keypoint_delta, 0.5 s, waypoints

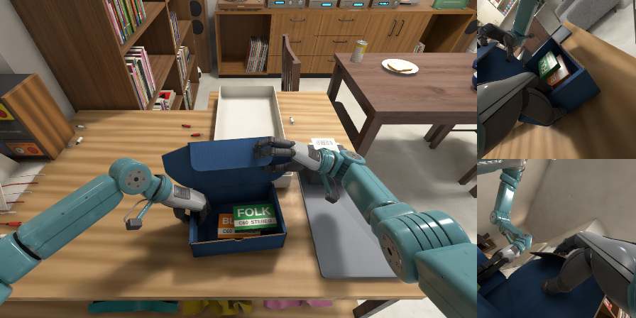R 63 425 407, -93 34 12, -36 -92 -14, 61, tips 13 10 124, 22 82 125, 4 90 126. L -116 563 320, 0 100 1, -98 0 -21, 4, tips 15 -37 124, 22 -54 125, 5 -56 124. Base. Head 0 46. Camera 598, 0 72 70, 100 0 0

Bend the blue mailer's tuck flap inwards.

R500503502496486496508521503t503515499i498494500m500495500 L500501501505500501496500499t503473488i497520491m500508497 B500500500 E500500
